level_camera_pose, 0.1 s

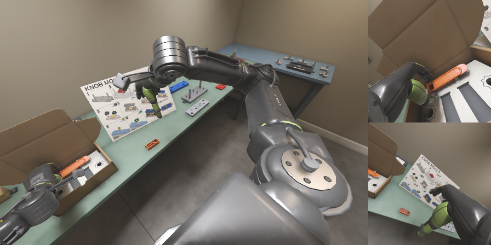R -118 295 368, -6 100 7, -64 -9 76, 96, tips 15 -12 123, 23 106 124, 6 106 125, -10 40 66, -21 39 59. L -490 534 224, -29 90 32, 68 43 -59, 35, tips 15 -21 124, 24 -71 126, 6 -71 125, -10 -43 56, -22 -41 51. Base. Head -40 46. Camera 1424, 0 72 69, 100 0 0
R471574342494600507436491576096t500500500i500500500m500500500r500500500l500500500 L377634306471590532568543441035t500500500i500500500m500500500r500500500l500500500 B500500500 E500500

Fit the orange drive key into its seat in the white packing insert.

R471574342494600507436490576096i499500500 L378630305471590532568543441036t500499500i500499500m500499500r500502504l501502505
